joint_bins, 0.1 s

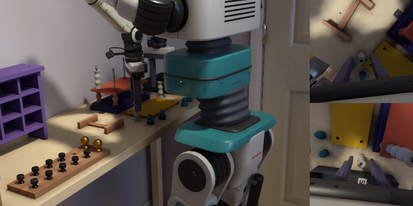R joints 75 50 -88 98 79 -82 -51, 468 -260 59, 0 0 -100, 99 17 0, 52. L joints 111 3 -131 110 102 -47 149, 344 19 59, 0 0 -100, 81 -59 0, 52. Torso joints 395. Base. Camera -673 1049 510, 64 -71 -29, -75 -66 -4

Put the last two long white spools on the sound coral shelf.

128 128 128 128 128 128 128 103 128 128 128 128 128 128 128 103 128 128 128 128
